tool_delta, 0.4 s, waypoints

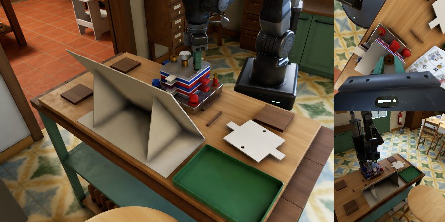R 78 473 858, 0 100 0, 9 0 -100, 27. Base. Camera 645, -4 62 78, 100 6 0

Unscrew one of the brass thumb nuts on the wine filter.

R499500499500500500512 B500500500
